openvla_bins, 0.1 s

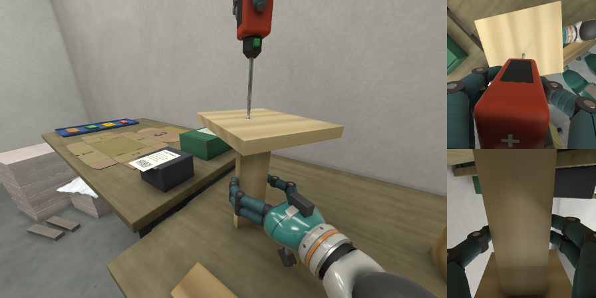R 61 72 336, -40 -34 85, -92 15 -37, 63, tips 0 -41 145, 12 38 146, -12 38 147. L 43 -202 223, 4 91 42, 17 41 -90, 34, tips 0 24 143, 12 -28 146, -12 -28 146. Base. Head 36 22. Camera 1068, 0 -93 -37

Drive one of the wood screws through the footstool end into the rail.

128 128 128 128 128 128 96 128 128 128 128 128 128 128 128 128 128 129 128 128 128 128 40 128 128 128 128 128 128 128 128 128 128 128 128 128 128
